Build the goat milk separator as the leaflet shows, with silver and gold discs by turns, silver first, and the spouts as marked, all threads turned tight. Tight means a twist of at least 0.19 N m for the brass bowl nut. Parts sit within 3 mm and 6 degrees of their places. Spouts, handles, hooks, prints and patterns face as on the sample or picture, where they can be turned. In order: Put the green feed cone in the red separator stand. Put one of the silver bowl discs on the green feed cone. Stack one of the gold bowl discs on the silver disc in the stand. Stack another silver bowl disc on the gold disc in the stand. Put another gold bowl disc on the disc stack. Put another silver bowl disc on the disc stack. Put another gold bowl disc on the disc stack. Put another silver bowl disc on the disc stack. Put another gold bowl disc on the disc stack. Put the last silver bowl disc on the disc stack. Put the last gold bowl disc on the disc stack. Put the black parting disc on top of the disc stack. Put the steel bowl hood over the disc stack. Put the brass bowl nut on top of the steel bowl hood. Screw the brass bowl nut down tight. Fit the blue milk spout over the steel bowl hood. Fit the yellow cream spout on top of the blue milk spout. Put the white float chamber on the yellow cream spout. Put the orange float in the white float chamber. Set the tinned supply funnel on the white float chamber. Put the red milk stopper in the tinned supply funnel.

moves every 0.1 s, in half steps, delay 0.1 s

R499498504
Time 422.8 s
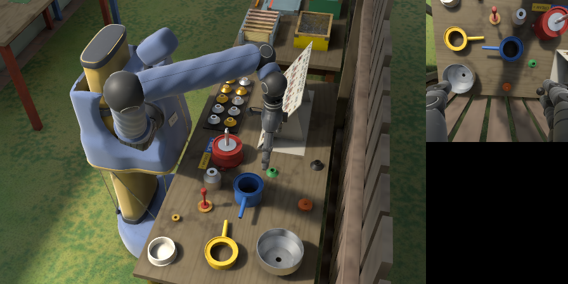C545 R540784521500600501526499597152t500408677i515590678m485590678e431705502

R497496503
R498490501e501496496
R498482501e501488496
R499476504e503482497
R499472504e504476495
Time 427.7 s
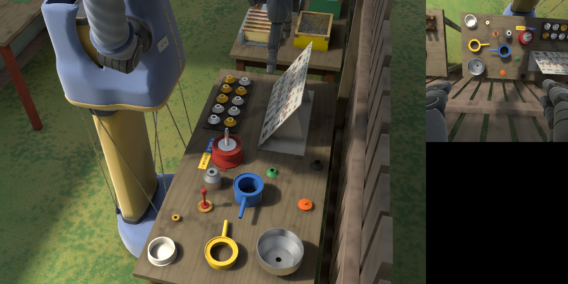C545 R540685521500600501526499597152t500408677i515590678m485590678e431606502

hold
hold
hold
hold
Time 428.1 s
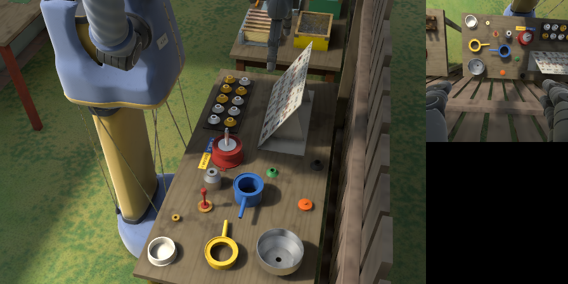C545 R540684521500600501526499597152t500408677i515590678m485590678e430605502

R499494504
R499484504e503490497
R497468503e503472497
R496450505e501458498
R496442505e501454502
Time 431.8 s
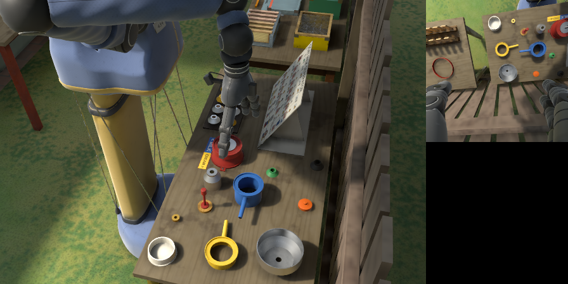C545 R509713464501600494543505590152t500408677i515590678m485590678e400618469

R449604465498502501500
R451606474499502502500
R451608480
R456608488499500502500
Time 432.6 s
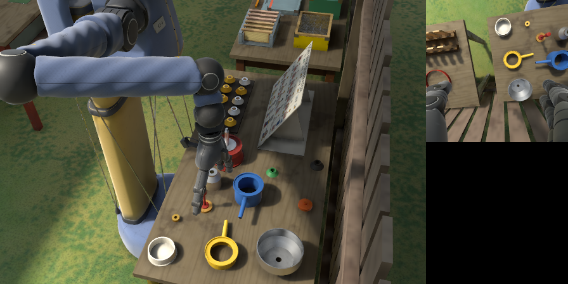C545 R490761455498600494543506590152t500408677i515590678m485590678e386656451

R472598526502494501500e485588477
R477594531502494501500e489588478
R482590536502494501500e491586481
R485582539502494501500e494582484
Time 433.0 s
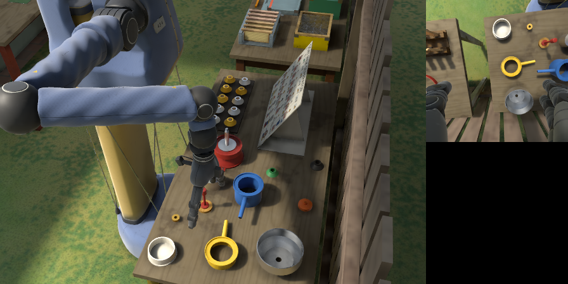C545 R486780460498600496539505592152t500408677i515590678m485590678e384669448

R486578544502492501500e493576488
R488572544502492501500e494568490
R492566545502494499500e498564493
R494558546502494499500e504556495
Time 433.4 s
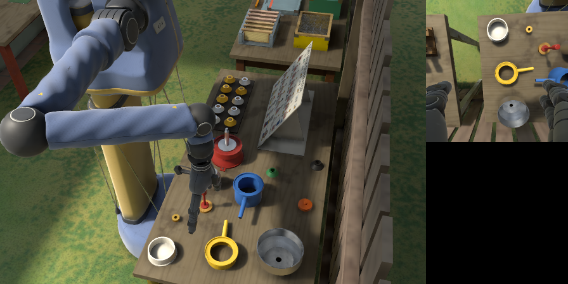C545 R483798469498600498534503594152t500408677i515590678m485590678e384690444

R496552545502494499500e501552496
R495548542502494499500e504544499
R497542541501494498500e504536501
R499532535501494498500
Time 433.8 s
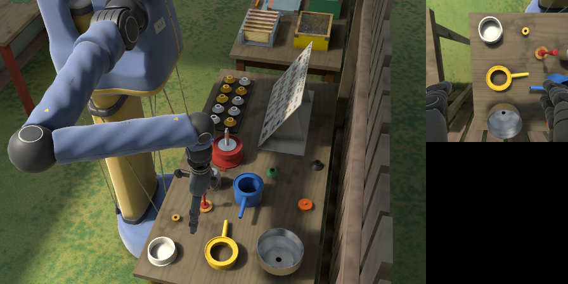C545 R482808476499600499530501595152t500408677i515590678m485590678e384700444

R497532534502494501500
R498522529502496499500
R500518523501498498500
R499512518501498498500
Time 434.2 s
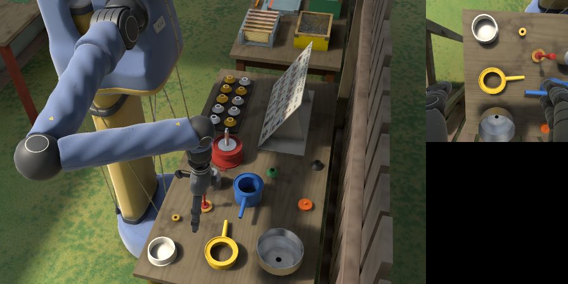C545 R482814482500600500527500596152t500408677i515590678m485590678e385707444

R500506515500498500500
R500500508
hold
hold
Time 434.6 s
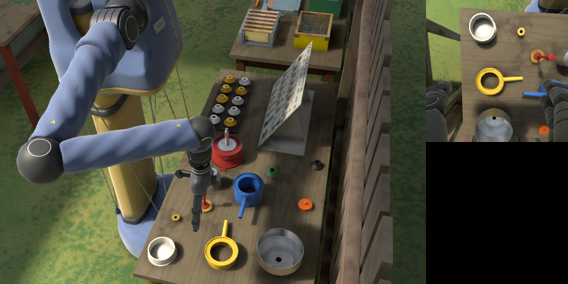C545 R482816484500600500526500597152t500408677i515590678m485590678e386710444

R499498504
hold
R498496506
R498494506
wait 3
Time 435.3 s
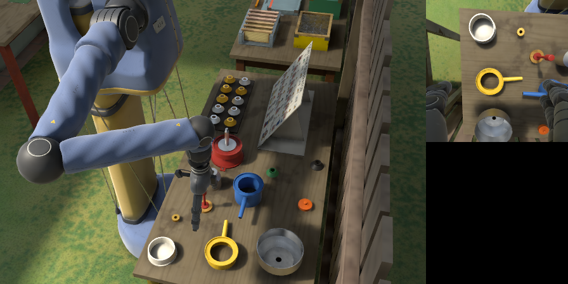C545 R482816485500600500526500597152t500408677i515590678m485590678e386710444

B498501501
B491505504
R498496506 B480511510
B468518516
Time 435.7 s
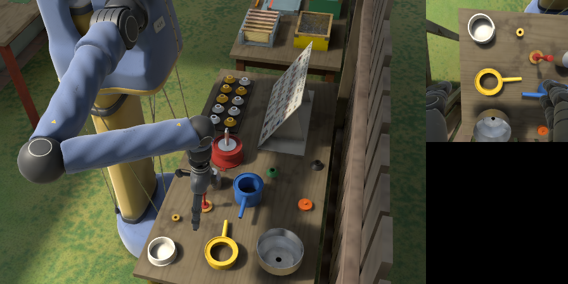C545 R481816488500600500525500597152t500408677i515590678m485590678e385710446

B458524521
B450528525
B445530527
B443531528
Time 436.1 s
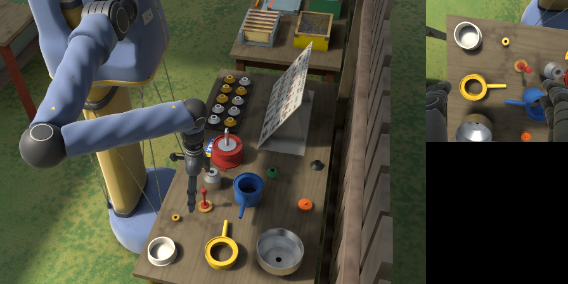C545 R475815510500600500518500598152t500408677i515590678m485590678e382709461

B444530527
B448528525
B456524521
B466519517
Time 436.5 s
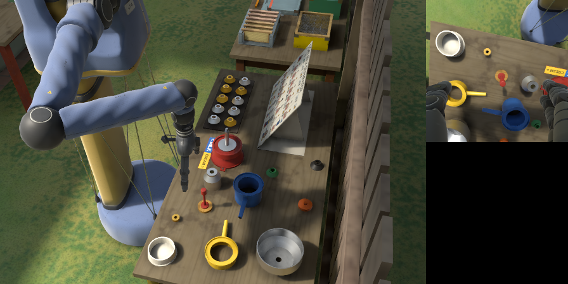C545 R466815531500600500511500599152t500408677i515590678m485590678e378711475

B478513511
B489506505
hold
hold
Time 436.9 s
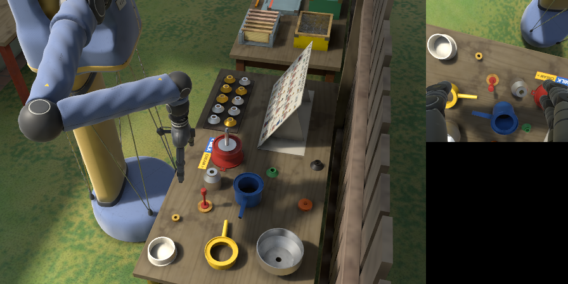C545 R463816537500600500509500600152t500408677i515590678m485590678e376710480

hold
hold
hold
hold
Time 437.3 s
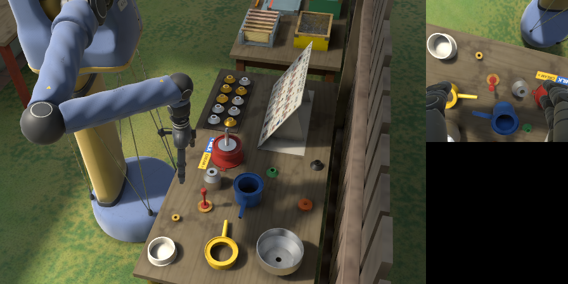C545 R464816537500600500509500600152t500408677i515590678m485590678e376710480

hold
hold
hold
hold
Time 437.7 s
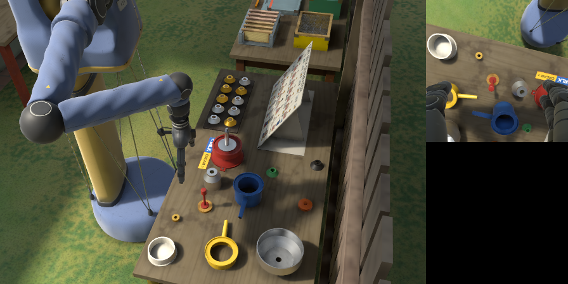C545 R464816536500600500509500600152t500408677i515590678m485590678e376710480

hold
hold
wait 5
R503496505t500503500i500497500m500497500
R507496506t500512500i500489500m500489500
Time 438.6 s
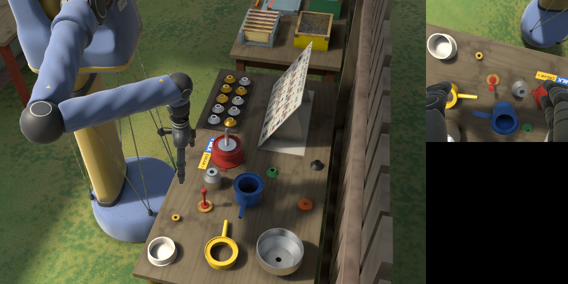C545 R464816537500600500509500600152t500409677i515590678m485590678e377711480

R508496508i500488500m500488500e508512502
R508496508t500510499i500489499m500489499e508502500
R510496509t500508499i500490499m500490499e509492498
R510498509t500507500i500489500m500489500e511490499
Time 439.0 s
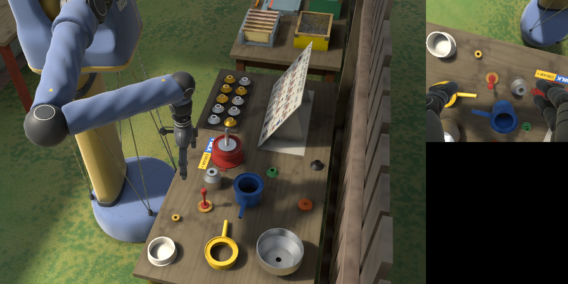C545 R466816538500600500509500600130t500422677i515575678m485575678e379714480

R510496509t500506500i500488500m500488500e512496501
R510498509t500506500i500488500m500488500e512498501
R510502509t500507500i500488500m500488500e511492499
R512500508t500508500i500488500m500488500e511492499
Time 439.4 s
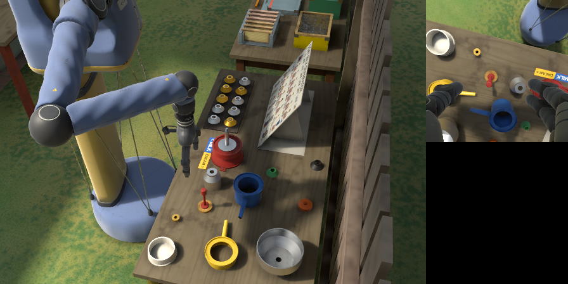C545 R469816539500600500509500600107t500431677i515560678m485560678e382714480

R512498508t500508500i500488500m500488500e511494499
R512498509t500509500i500488498m500488498e512500501
R510500509t500509500i500488492m500488492e510500501
R510500509t500510500i500488487m500488487e512498501
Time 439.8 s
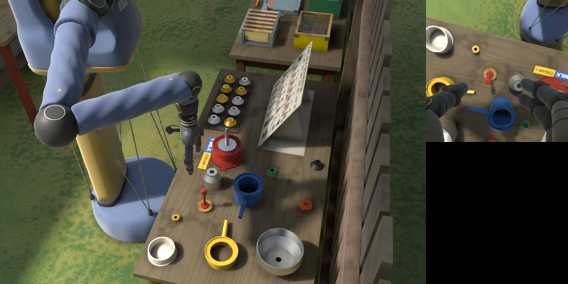C545 R471816540500600500509500600082t500441677i515545676m485545676e386714480

R512500509t500510500i500487485m500487485e512500501
R521504514t500510498i500489489m500489489e522506502
R534510520t500512490i500491494m500491494e540510505
R545514525t500512486i500498498m500498498e548512505
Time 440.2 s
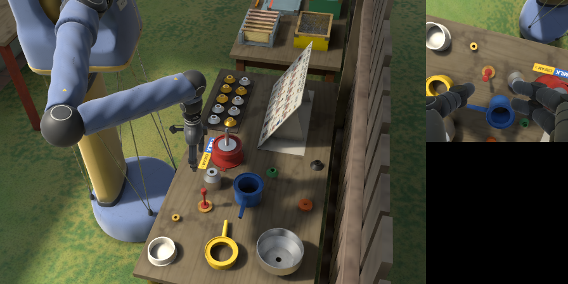C545 R476818542500600500509500600055t500454674i515531661m485531661e392716481

R551518526t500512485i500497500m500497500e558516510
R556524530t500510490e563514511
R558524530t500508496i500499500m500499500e565506512
R559522528t500501503i500495498m500495498e569498515
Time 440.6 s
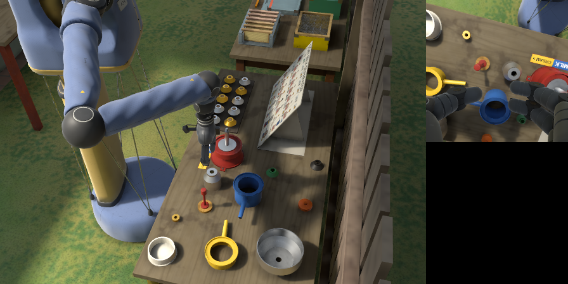C545 R488823548499600500509500600038t500468659i515529660m485529660e406718483

R556524530t500495503i500500499m500500499e568500517
R558524530t500499499e564494516
R558526530t500504497i500502501m500502501e568488519
R559524528e567486520
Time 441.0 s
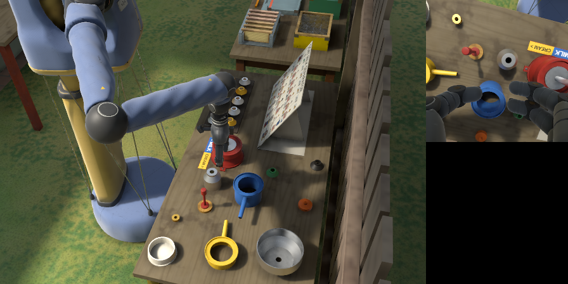C545 R499828553499600500509500600039t500466661i515528659m485528659e418718486

R557526528e565488522
R556526530e567494527
R558526530e563504528
R556526530e557514528
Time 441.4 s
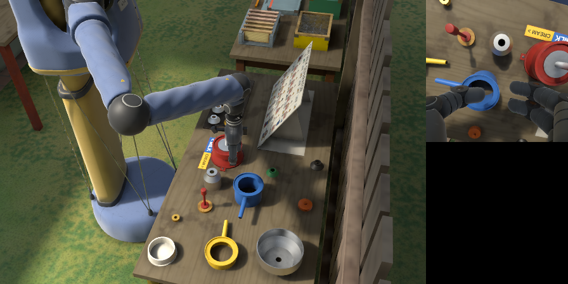C545 R513835559499600500509500600036t500470659i515528660m485528660e437716493

R555528527e554518529
R554530529e554520531
R556532530e553524533
R555532527e549520532
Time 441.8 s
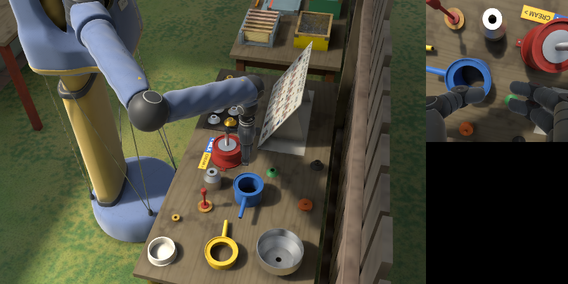C545 R525842564499600500509500600036t500470659i515529660m485529660e449720499

R555534527
R553534527
R553536527
R549538526
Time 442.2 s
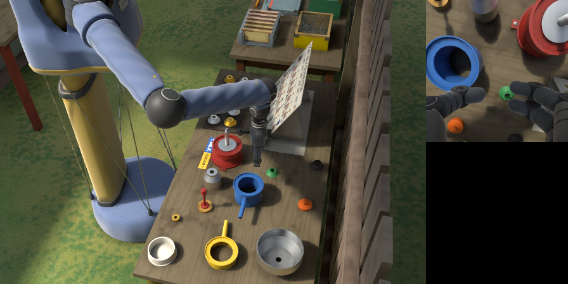C545 R537850569499600500509500600036t500470659i515529660m485529660e459724507

R547542525
R546544523
R540548521
R534552520
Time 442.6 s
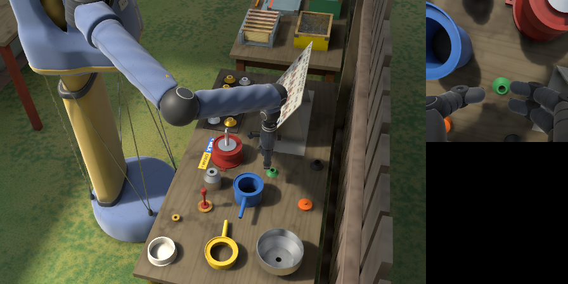C545 R547860574499600500509500600036t500470659i515529660m485529660e468730515

R525554513
R518550511
R509536507
R503522505
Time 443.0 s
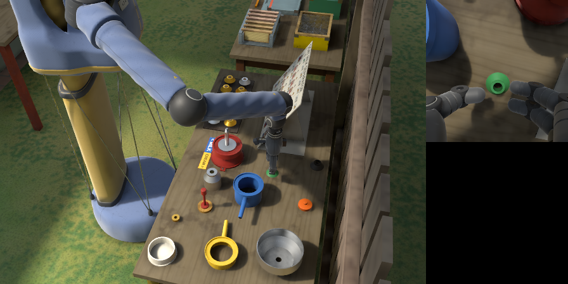C545 R552871576499600500509500600036t500470659i515529660m485529660e472737521

hold
hold
R498496501
hold
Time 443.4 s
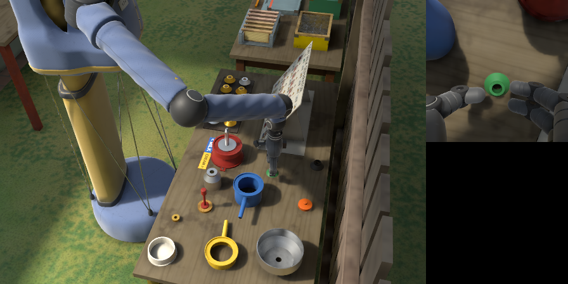C545 R552872576500600500509500600036t500470659i515529660m485529660e472737521

hold
hold
hold
R498494501
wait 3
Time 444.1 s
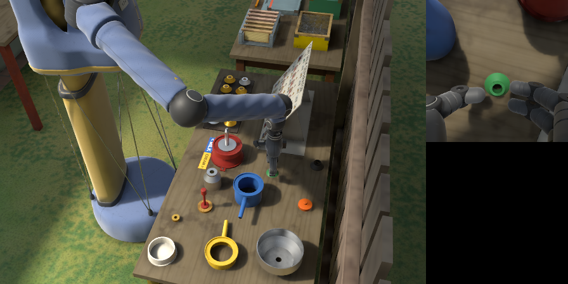C545 R552872576500600500509500600036t500470659i515529660m485529660e472737521

R501506502t500505500i500495500m500495500
R501516502
R501524502i500495500m500495500
R499522502t500503500i500495500m500495500
R499518502i500495500m500495500
